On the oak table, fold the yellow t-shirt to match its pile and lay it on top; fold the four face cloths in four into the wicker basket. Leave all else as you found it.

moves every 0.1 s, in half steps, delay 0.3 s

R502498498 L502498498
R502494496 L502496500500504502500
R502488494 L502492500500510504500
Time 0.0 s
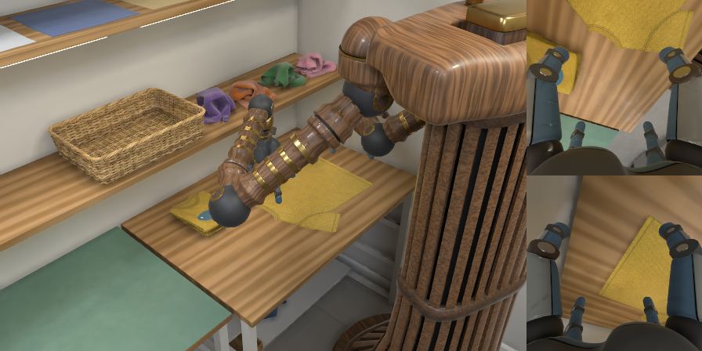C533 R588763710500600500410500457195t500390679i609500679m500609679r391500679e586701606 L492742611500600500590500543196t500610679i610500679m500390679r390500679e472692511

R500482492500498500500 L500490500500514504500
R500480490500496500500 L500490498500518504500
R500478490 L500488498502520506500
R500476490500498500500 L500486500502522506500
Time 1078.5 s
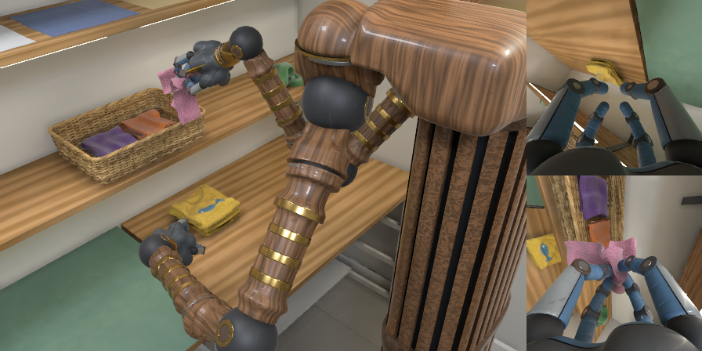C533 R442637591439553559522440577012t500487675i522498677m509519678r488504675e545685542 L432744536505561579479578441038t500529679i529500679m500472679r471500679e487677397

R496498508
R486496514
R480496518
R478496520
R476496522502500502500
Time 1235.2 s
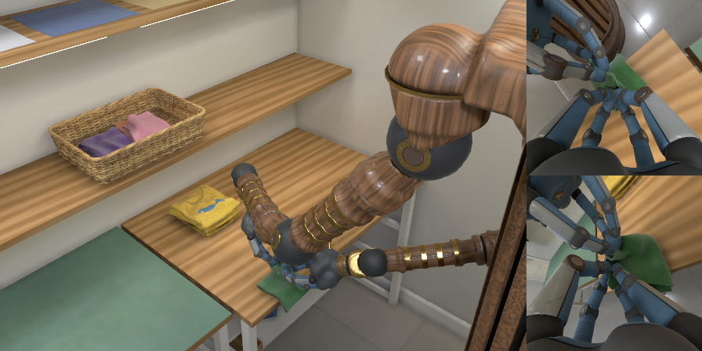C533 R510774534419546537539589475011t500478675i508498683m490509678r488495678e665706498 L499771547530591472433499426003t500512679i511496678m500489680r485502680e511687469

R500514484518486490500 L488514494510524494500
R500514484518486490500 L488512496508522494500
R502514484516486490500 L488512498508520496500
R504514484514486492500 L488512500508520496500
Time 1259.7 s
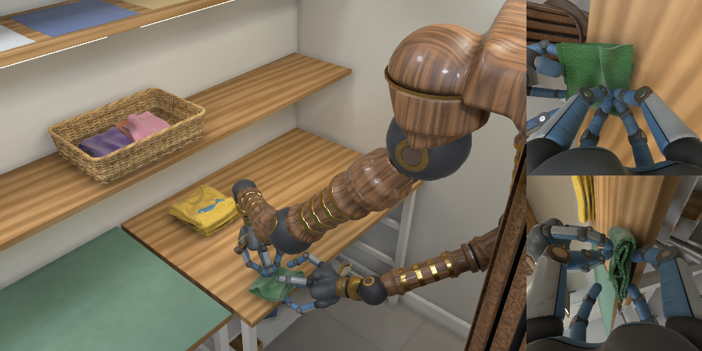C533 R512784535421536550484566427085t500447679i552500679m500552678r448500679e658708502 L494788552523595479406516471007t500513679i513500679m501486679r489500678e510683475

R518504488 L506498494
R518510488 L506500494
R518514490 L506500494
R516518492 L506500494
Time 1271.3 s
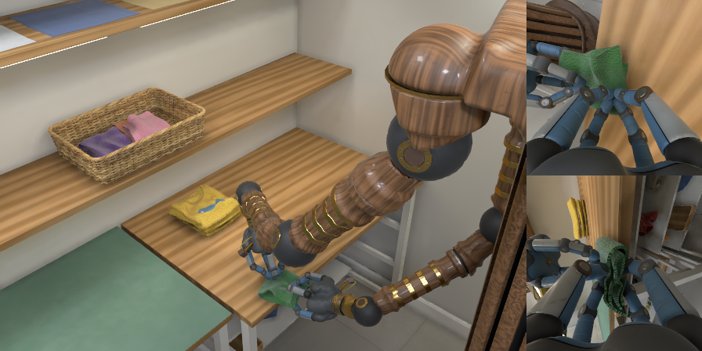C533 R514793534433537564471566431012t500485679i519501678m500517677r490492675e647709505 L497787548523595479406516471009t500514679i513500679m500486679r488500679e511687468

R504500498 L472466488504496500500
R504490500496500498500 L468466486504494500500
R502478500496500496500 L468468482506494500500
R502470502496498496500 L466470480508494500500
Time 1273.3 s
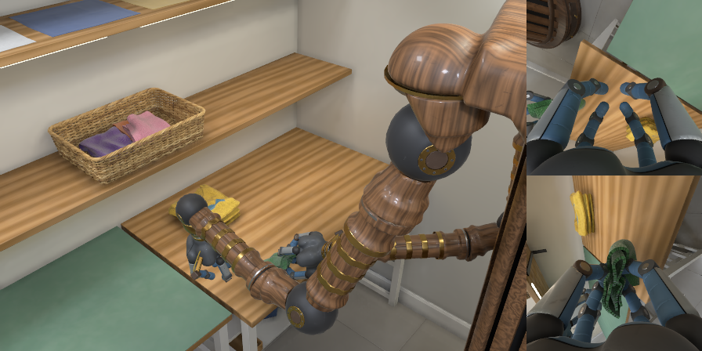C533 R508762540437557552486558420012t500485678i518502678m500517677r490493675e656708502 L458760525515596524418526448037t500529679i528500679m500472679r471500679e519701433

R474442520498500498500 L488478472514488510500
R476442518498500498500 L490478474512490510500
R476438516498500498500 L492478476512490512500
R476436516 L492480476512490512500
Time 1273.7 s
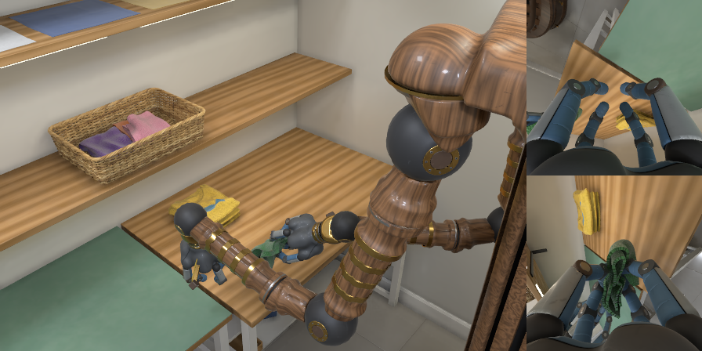C533 R502751545439562550489556418012t500485678i518502678m500517677r490493675e650709505 L453755519506593535421526444037t500529679i528500679m500472679r471500679e529705429

R478436514 L494480476510490510500
R478434512498500500500 L494482478510490510500
R478434512498500498500 L496482482510490510500
R478430512 L498484484510492508500
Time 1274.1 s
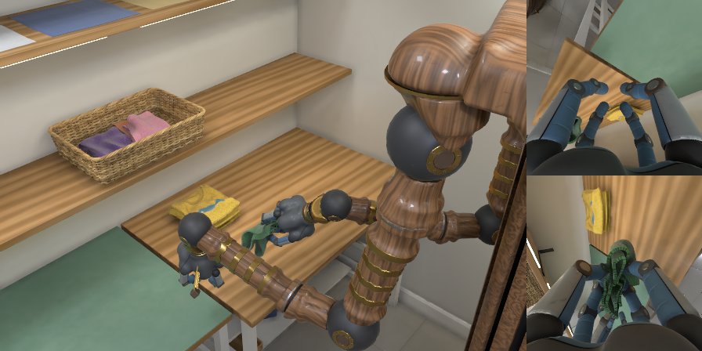C533 R496738549440563549490555417012t500485678i518502678m500517677r490493675e642709508 L450750513495589545424526440037t500529679i528500679m500472679r471500679e541707428

R478430510 L498484484508492508500
R478430508 L498486484508492508500
R480432508 L500488486506494508500
R482432506
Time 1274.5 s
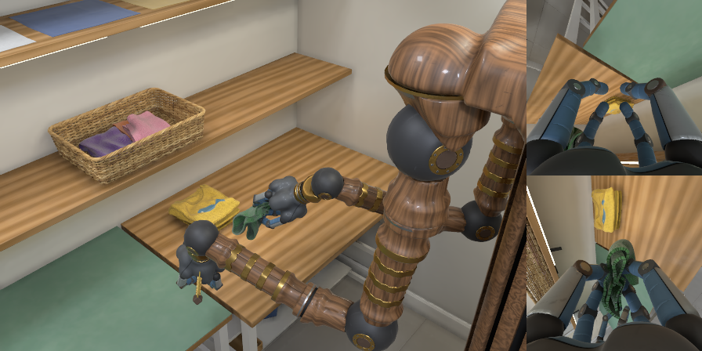C533 R491723551440564548491554417012t500485678i518502678m500517677r490493675e633708511 L448746509486585551427525437037t500529679i528500679m500472679r471500679e550708428

R484430504
R484432504
R484434504
R486434504500502500500
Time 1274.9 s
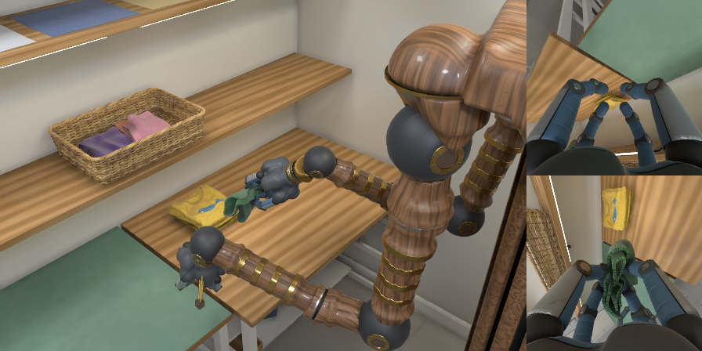C533 R486708553440564548491554417012t500485678i518502678m500517677r490493675e623707515 L447744506480582553428524435037t500529679i528500679m500472679r471500679e555709429

R488434502502502502500
R490436500502502504500
R490438500502502504500
R492440500504502504500
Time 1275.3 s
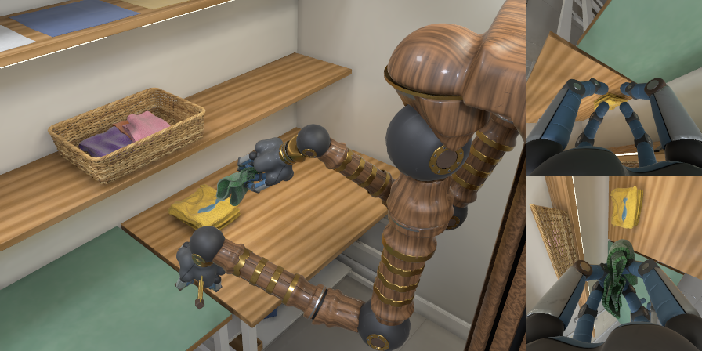C533 R482694554441564549490554417012t500485678i518502678m500517677r490493675e612704518 L447744507480582553428524435037t500529679i528500679m500472679r471500679e555709429

R492442500504502504500
R492444500504502504500
R492444500504504504500
R494446498504504506500
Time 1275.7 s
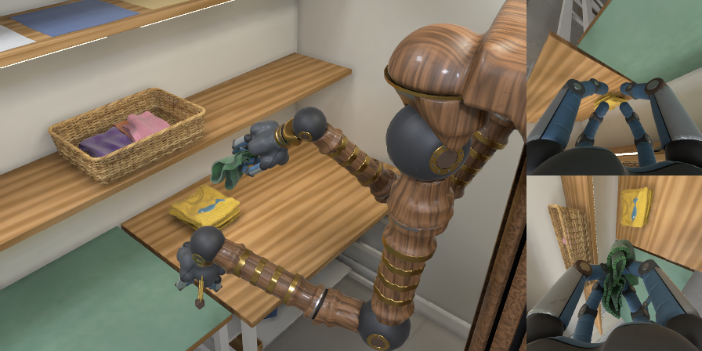C533 R479680554440561551488556418012t500485678i518502678m500517677r490493675e604701521 L447744507480582553428524435037t500529679i528500679m500472679r471500679e555709429

R494450498504502506500
R496450500504502506500
R496452500504504506500
R496454498504504506500
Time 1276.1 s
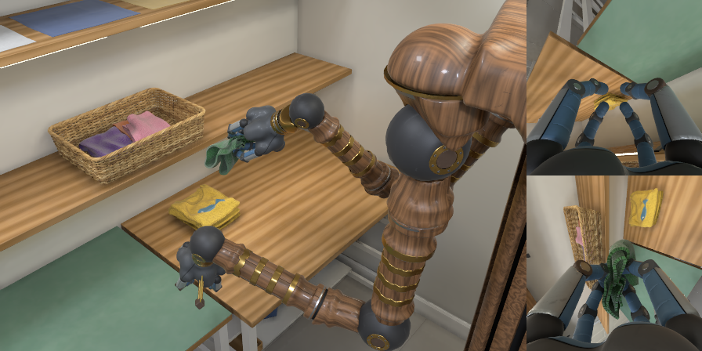C533 R477668554439558554484558420012t500485678i518502678m500517677r490493675e597697523 L447744507480582553428524435037t500529679i528500679m500472679r471500679e555709429

R496458498504502504500
R496458498504502504500
R498462498504502506500
R498464498504502506500
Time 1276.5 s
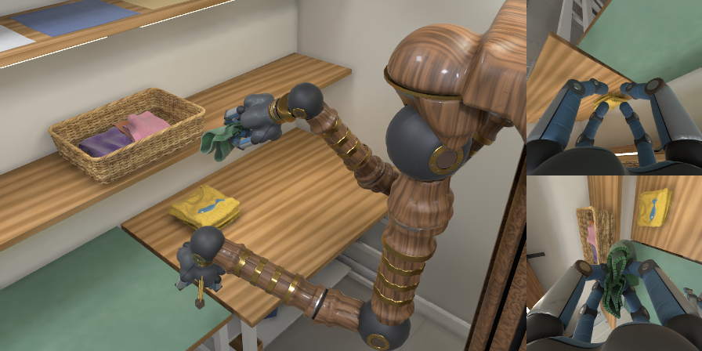C533 R475658554438554557480560422012t500485678i518502678m500517677r490493675e591694524 L447744507480582553428524435037t500529679i528500679m500472679r471500679e555709429

R500466498504502504500
R500468498504502504500
R500472498504502504500
hold
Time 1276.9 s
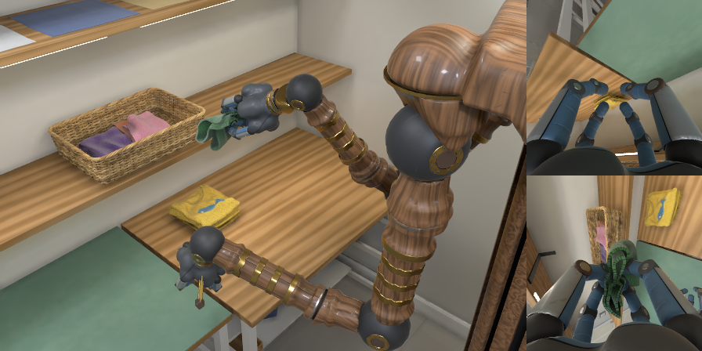C533 R473650553437550559477561424012t500485678i518502678m500517677r489493675e586691524 L447744507480582553428524435037t500529679i528500679m500472679r471500679e555709429

R502494500
hold
hold
hold
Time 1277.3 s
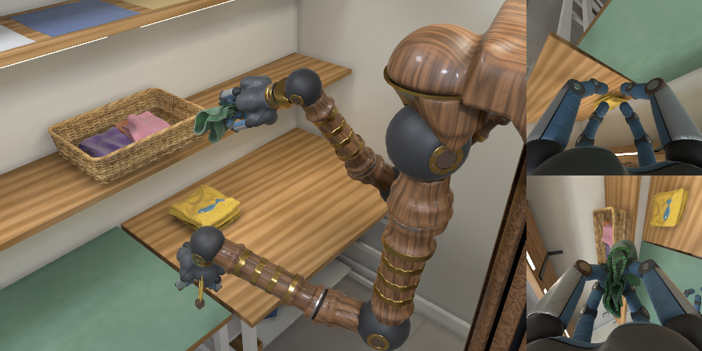C533 R472644553437548561475562426012t500485678i518502678m500517677r489493675e584690525 L447744506480582553428524435037t500529679i528500679m500472679r471500679e555709429

hold
R506498502
R508498502 L504498502
hold
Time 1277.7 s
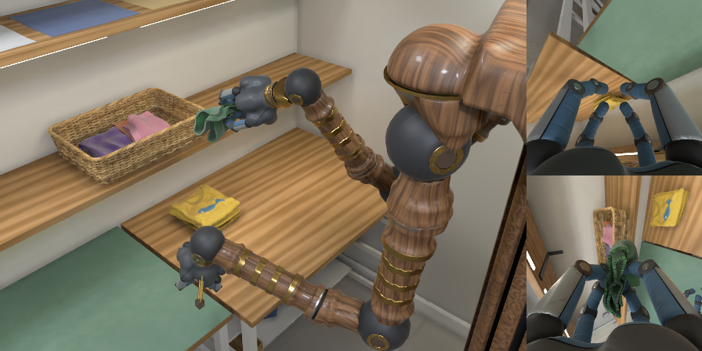C533 R472644553437548561475562426012t500485678i518502678m500517677r489493675e583689525 L447744507480582553428524435037t500529679i528500679m500472679r471500679e555709429

hold
hold
hold
hold
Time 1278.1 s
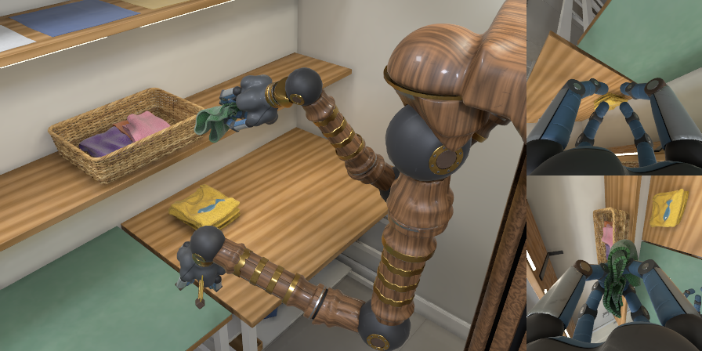C533 R473644553437548561475562426012t500485678i518502678m500517677r489493675e584690525 L447744507480582553428524435037t500529679i528500679m500472679r471500679e556709429

hold
B501501500
B506504500
B515510500
B524516500
B533522501
L494502500 B539526501
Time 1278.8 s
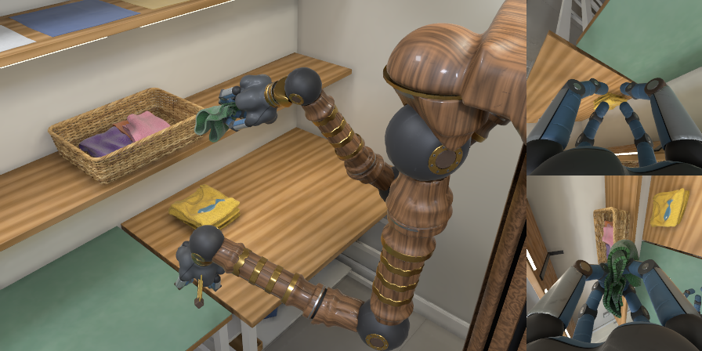C533 R472644553437547561475562426012t500485678i518502678m500517677r489493675e582690525 L446744507479582553428524435037t500529679i528500679m500472679r471500679e554709429

B544529501
B545531501
B545531501
B543529500
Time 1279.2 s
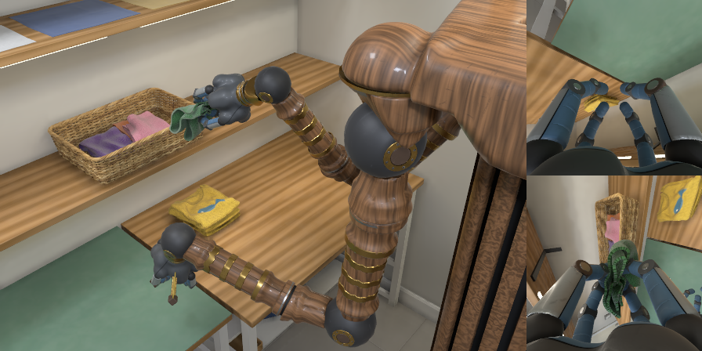C533 R452645557437548561475562426012t500485678i518502678m500517677r489493675e566690528 L427744510479582553428524435037t500529679i528500679m500472679r471500679e538709432

B540526500
B535523501
B528518501
B519512500
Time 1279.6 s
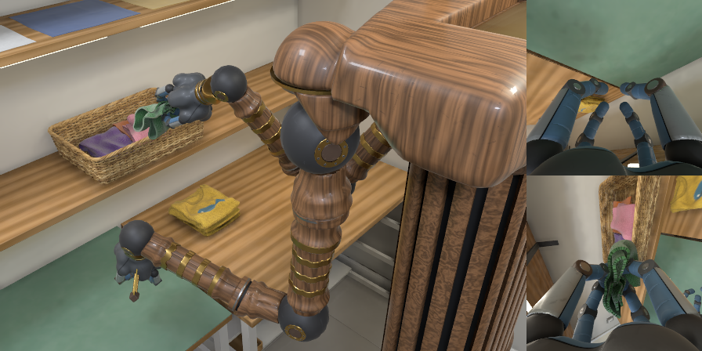C533 R429644560437548561476562426012t500485678i518502678m500517677r489493675e543690532 L403744514480582553428524435037t500529679i528500679m500472679r471500679e515709436

B509506500
hold
hold
R506498498500500502500
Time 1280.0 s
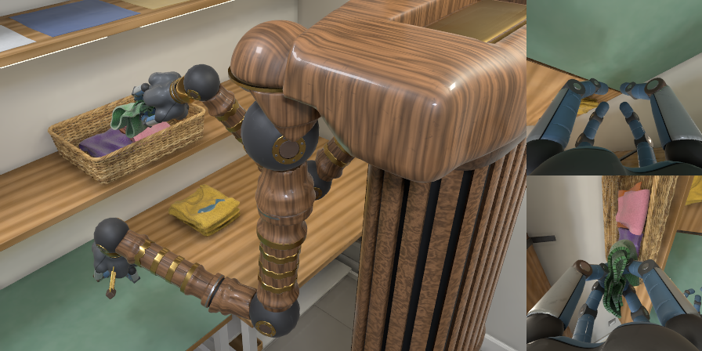C533 R415645563437548561476562426012t500485678i518502678m500517677r489493675e528690535 L390745517480582553428525435037t500529679i528500679m500472679r471500679e500709439

R498502502
hold
hold
hold
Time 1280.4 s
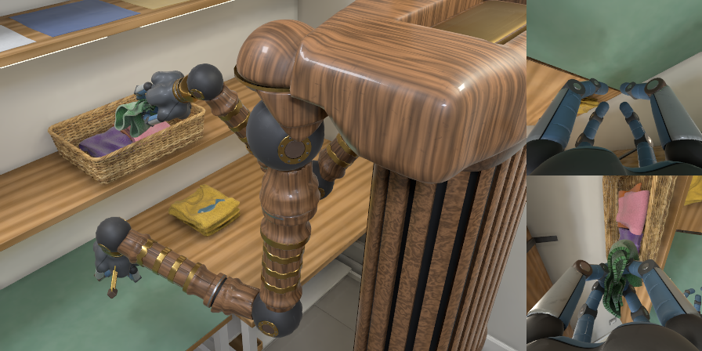C533 R417644562436547561475562426012t500485678i518502678m500517677r489493675e528690535 L392744516479582553428524435037t500529679i528500679m500472679r471500679e500709439

hold
hold
hold
hold
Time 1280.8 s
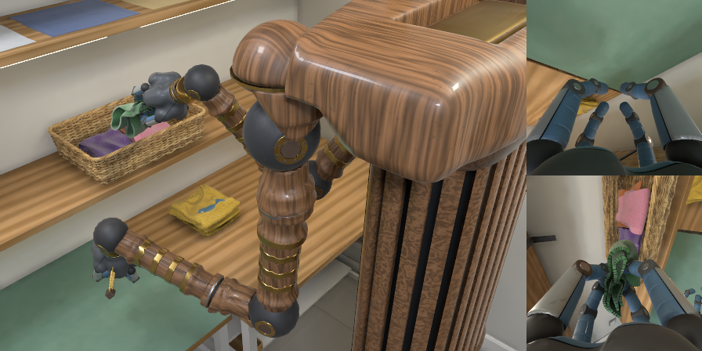C533 R416645563436547561475562426012t500485678i518502678m500517677r489493675e527690535 L390744516479582553428524435037t500529679i528500679m500472679r471500679e499709439

hold
hold
hold
hold
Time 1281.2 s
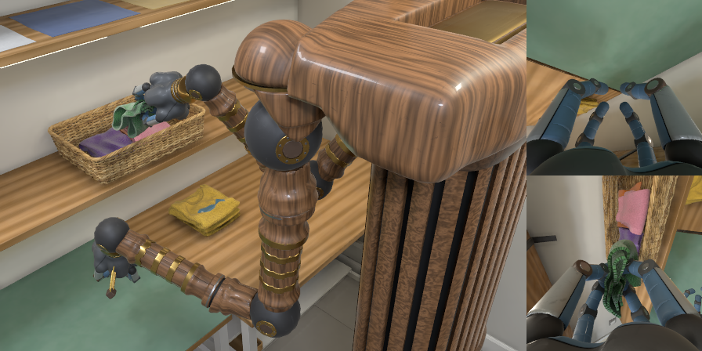C533 R416644563436547561475562426012t500485678i518502678m500517677r489493675e527690535 L391744516479582553428524435037t500529679i528500679m500472679r471500679e499709439

R496498508
R486500514500502500500
R482500520500504502500
R478498522500504502500
R476498522502504500500
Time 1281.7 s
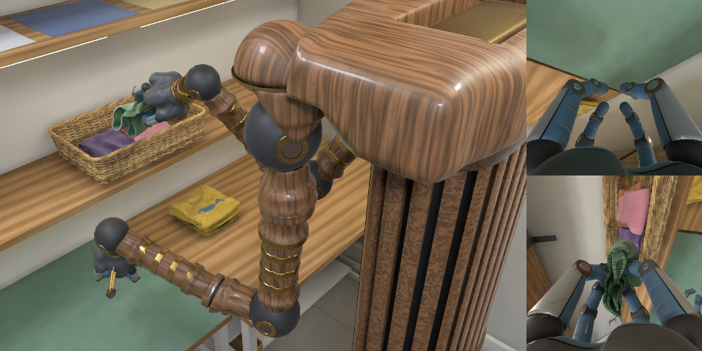C533 R415644564436547561475562426012t500485678i518502678m500517677r489493675e527690535 L391744516479582553428524435037t500529679i528500679m500472679r471500679e499709439

R474500524502506500500
R472500526500506502500
R470500530500506502500
R468500532500506502500
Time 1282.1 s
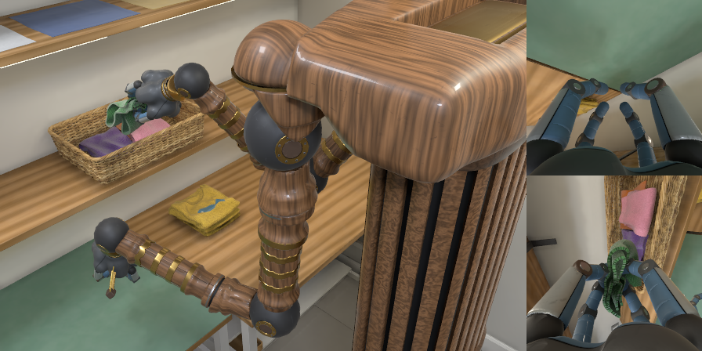C533 R410645568438547563473562427012t500485678i518502678m500517677r489493675e524687537 L391744516479582553428524435037t500529679i528500679m500472679r471500679e499709439

R466500534500506502500
R466502534500506500500
R464502536500508500500
R462502536500508502500
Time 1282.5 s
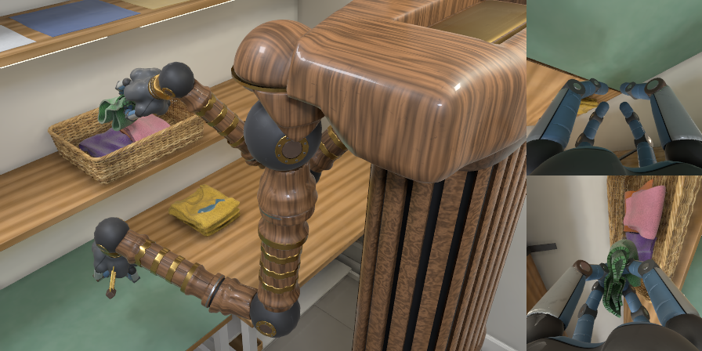C533 R402645575441547566469562428012t500485678i518502678m500517677r489493675e519683539 L391744516479582553428524434037t500529679i528500679m500472679r471500679e499709439

R462504536500508502500
R462506536500508500500
R464508534500508500500
R466510532500508502500
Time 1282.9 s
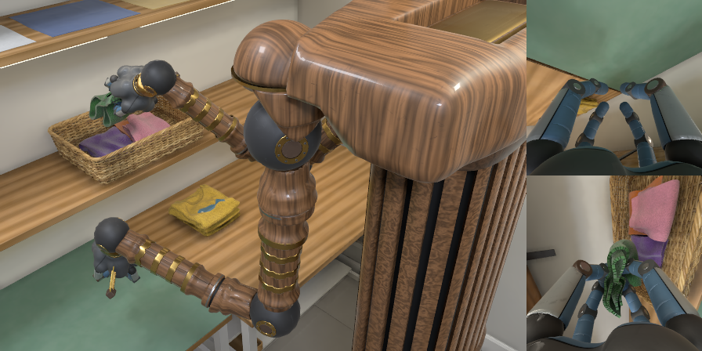C533 R393646583445547569465562430012t500485678i518502678m500517677r489493675e513678542 L391744516479582553428524434037t500529679i528500679m500472679r471500679e499709439

R466512532500508502500
R468516530500508500500
R470518528498508500500
R474524524498506500500
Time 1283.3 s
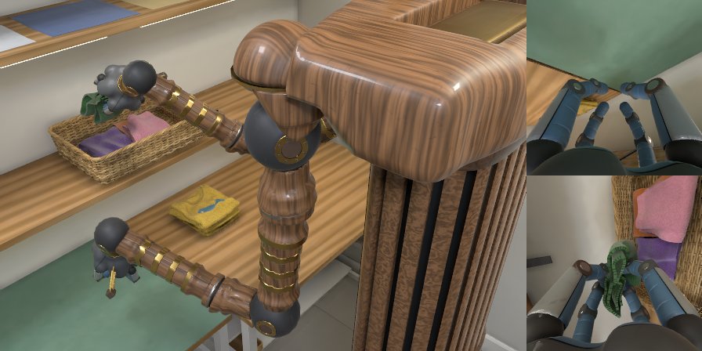C533 R384649591450548573461562432012t500485678i518502678m500517677r490493675e508671544 L391744516479582553428524434037t500529679i528500679m500472679r471500679e500709439

R476524522498504500500
R480526518498504500500
R482524516498504500500
R486524514498504500500
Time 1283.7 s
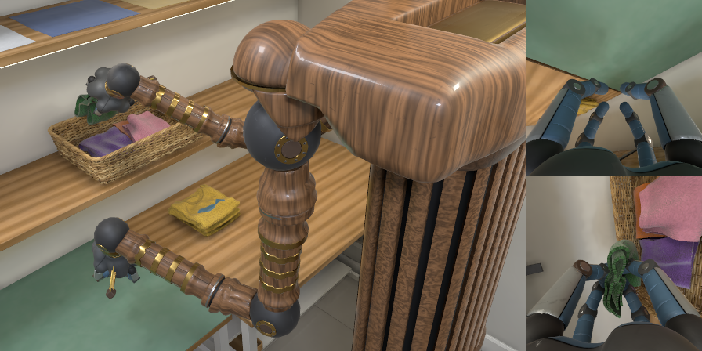C533 R377654598455549575457562434012t500485678i518502678m500517677r490493675e503665545 L391744516479582553428524434037t500529679i528500679m500472679r471500679e500709439

R486522514498504500500
R488520512498502500500
R492518510498502500500
R498508506
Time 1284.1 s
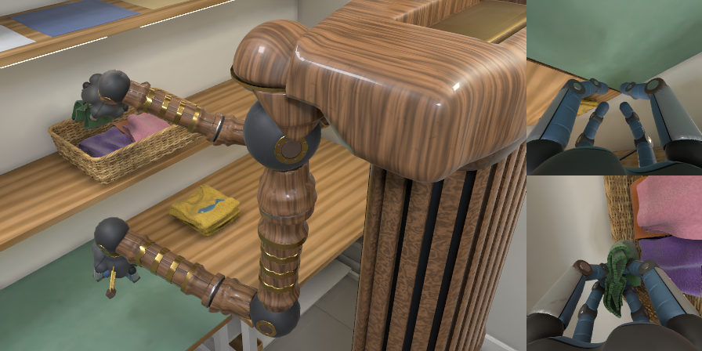C533 R372660602458550576455561435012t500485678i518502678m500517677r490493675e499661545 L391744516479582553428524434037t500529679i528500679m500472679r471500679e500709439

hold
hold
hold
hold
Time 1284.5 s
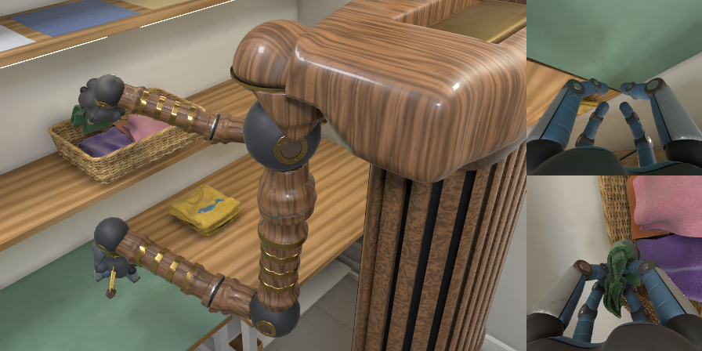C533 R369664604460551576454561435012t500485678i518502678m500517677r490493675e498658545 L391744516479582553428524434037t500529679i528500679m500472679r471500679e500709439

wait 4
R500504504
R496512508498502500500
R494516510498502498500
R494518508496500498500
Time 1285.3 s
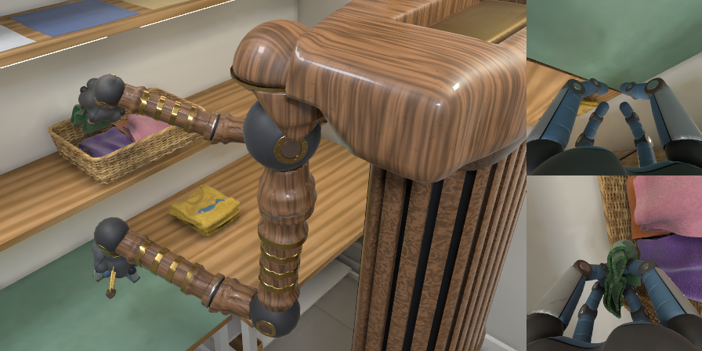C533 R369664604460551576455561435012t500485678i518502678m500517677r490493675e498658545 L391744516479582553428524435037t500529679i528500679m500472679r471500679e500709439

R496518508496498498500
R500516506496498500500
R504516500494496498500
R508514496492492498500
